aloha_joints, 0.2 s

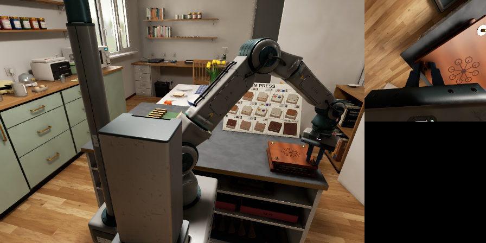R joints 53 38 -11 90 9 52 -37, 337 -488 78, 0 0 -100, 50 87 0, 22. Torso joints 517. Base. Camera -454 -163 560, 88 24 -42, 26 -96 -1
[0.926, 0.661, -0.187, 1.577, 0.149, 0.915, -0.643, 0.20, 0.517, 0.000, 0.000, 0.000]

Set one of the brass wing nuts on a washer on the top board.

[0.930, 0.663, -0.185, 1.575, 0.152, 0.917, -0.646, 0.43, 0.517, 0.000, 0.000, 0.000]
